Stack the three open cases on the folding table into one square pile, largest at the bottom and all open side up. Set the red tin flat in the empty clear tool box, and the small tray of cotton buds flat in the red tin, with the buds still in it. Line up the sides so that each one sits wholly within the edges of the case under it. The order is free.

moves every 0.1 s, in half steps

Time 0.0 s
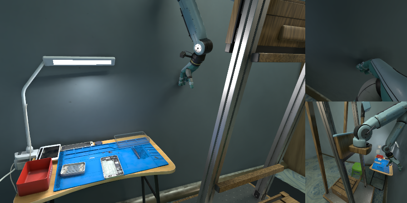C513 R552537518500600500461500592096t515488623i521606624m504606625r487607622l472604602e541394504

R502498499
hold
Ri501500500r500489501l500498501
Ri502500500m501500500r500458494l502476507
Rm502500500r502436467l506446496
Rm502500500r503448447l507438468
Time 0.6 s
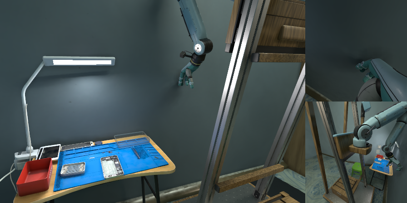C513 R552536518500600500461500592096t515488623i523605624m505606625r488564614l474578609e541394504

Ri501500500r502475456l504462454
Rl502488462
Rl500500484
Ri500498501r500501495l501500494
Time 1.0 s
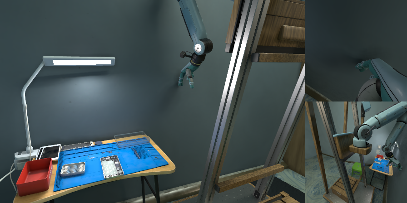C513 R552536518500600500461500592096t515488623i524605624m506606625r490539571l479539562e541394504

R494498492500498500500t500504501i500493501m500496500
R482496484501494502500t500507501i500490501m500493500
R465492470501488502500t500510501i500489500m500490500
R450490455503482503500t500510501i500490500m500489500
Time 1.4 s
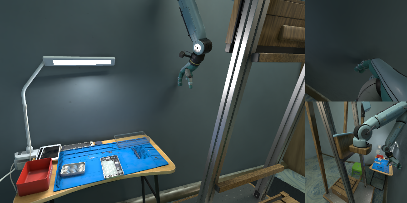C513 R549536516500600500458500591087t515495624i524595626m506600625r490540567l479539559e541394502

R433488441501476504500t500510500i500490500m500489500
R419486427501470504500t500511500i500489500m500489500
R407482419501466504500t500511500i500489500m500489500
R399482412502464506500t500511500i500489500m500489500
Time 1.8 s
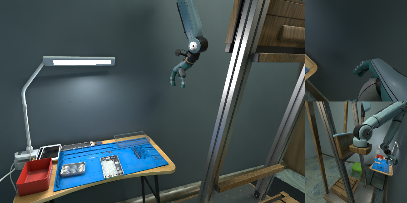C513 R537534505497600501445498583061t515508624i523582626m506586625r490540566l479539559e539391492

R398482411502464506500t500511500i500489500m500489500
R395482410502464506500t500510500i500495500m500489500
R395482410502464506500t500509500i500496500m500495500
R395482410501462504500t500503500m500496500
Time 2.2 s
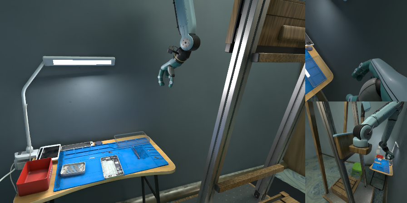C513 R519532490494600501429495570038t515520625i523572626m506573625r490540566l479539559e538387480

R395482413502462506500t500499500i500499500m500499500
R395484413502462506500t500505499i500496499m500495499r500501499
R395486413502464506500t500502500i501500500m500499500
R395486413502464506500t500505499i500498499m500498499r500500499
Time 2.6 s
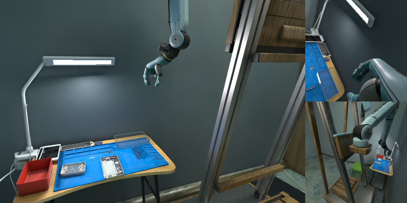C513 R501529476491600501415492552031t515523624i524569625m506570625r490540566l479539559e538386471

R393486415501464507500t500499500i500502500m500501500r500500501
R392486416501462507500
R392486416501462504500
R390486417502462506500
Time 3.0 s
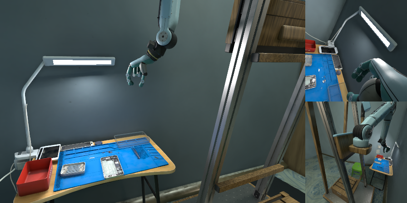C513 R482527461488599500406489533033t515523624i524571625m506570625r490540567l479539559e537387465

R390486417502464506500
R391488419501464507500r500500499
R391490419501464507500
R390490420501462507500
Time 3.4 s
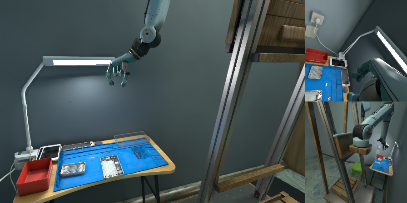C513 R463525448486599498402486512033t515523624i524571625m506571625r490540566l479539559e534392462

R390490420502462506500
R388490421502464506500
R388492421501464504500
R387492422501464507500
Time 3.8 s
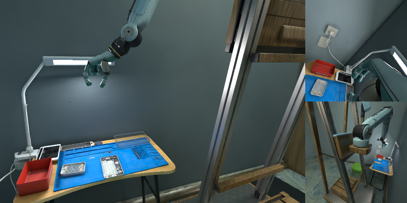C513 R444524434484599496402483491033t515523624i524571625m506571625r490540566l479539559e530400459

R388492424501462507500
R388492424501462507500
R392494429501466504500
R397494435501472504500
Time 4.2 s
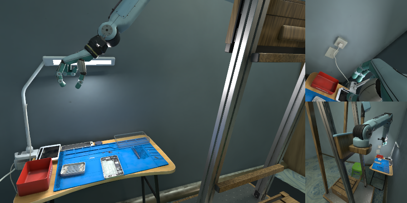C513 R425523421482598494407481470033t515523624i524571625m506571625r490540566l479539559e525414460

R408496441501482504500
R421496448498490504500
R437496459
R453496469
